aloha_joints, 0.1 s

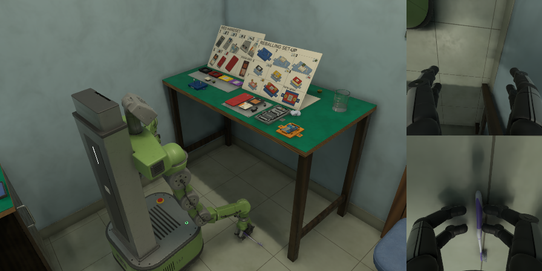R joints 12 12 -3 67 152 89 145, 453 -288 5, 0 -4 -100, 100 -5 0, 26, tips 18 -20 131, 18 23 132, -18 20 131, -18 -20 130. L joints 41 -33 92 60 105 165 -26, 352 428 357, 0 0 -100, 1 100 0, 126, tips 18 74 147, 18 -74 147, -18 -74 147, -18 74 147. Torso joints 107. Base. Camera -503 -1120 1585, 54 65 -54, 73 -68 -8
[0.707, -0.576, 1.599, 1.045, 1.833, 2.880, -0.454, 1.00, 0.018, 0.074, 0.147, 0.018, -0.074, 0.147, -0.018, -0.074, 0.147, -0.018, 0.074, 0.147, 0.215, 0.203, -0.056, 1.174, 2.646, 1.562, 2.524, 0.21, 0.018, -0.020, 0.131, 0.018, 0.023, 0.132, -0.018, 0.020, 0.131, -0.018, -0.020, 0.130, 0.107, 0.000, 0.000, 0.000]

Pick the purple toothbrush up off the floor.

[0.708, -0.577, 1.598, 1.045, 1.834, 2.880, -0.454, 1.00, 0.018, 0.074, 0.147, 0.018, -0.074, 0.147, -0.018, -0.074, 0.147, -0.018, 0.074, 0.147, 0.212, 0.201, -0.047, 1.184, 2.637, 1.583, 2.518, 0.19, 0.018, -0.020, 0.131, 0.018, 0.021, 0.131, -0.018, 0.020, 0.130, -0.018, -0.020, 0.130, 0.107, 0.000, 0.000, 0.000]
